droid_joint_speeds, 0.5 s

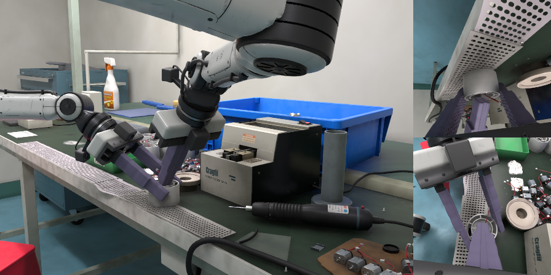R joints 74 25 -93 90 -89 48 -28, 471 54 57, 3 57 -82, 100 -4 1, 0. L joints 25 45 -51 110 57 -38 -13, 476 54 35, 43 -68 -60, 84 54 0, 61. Torso joints 331. Camera 18 -603 292, 64 75 -19, 76 -65 0

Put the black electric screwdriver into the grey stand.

[0.23, 0.19, 0.08, 0.09, 0.16, 0.35, -0.26, 0.82, 0.02, 0.05, 0.06, 0.11, -0.02, -0.08, 0.12, 0.60, 0.000]
